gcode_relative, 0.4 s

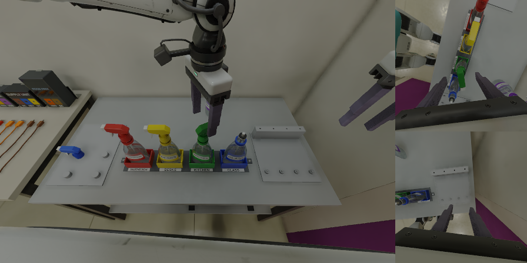R 423 -403 1037, 0 0 -100, -20 -98 0, 50. L 432 4 1011, 0 0 -100, 88 47 0, 88. Base. Head 3 52. Camera 145 5 1323, 61 4 -79, 6 -100 0

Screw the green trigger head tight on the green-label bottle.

T2 G91 G1 X0.5 Y-0.1 Z0.1 A0.1 B0.0 C45.8 S87.8
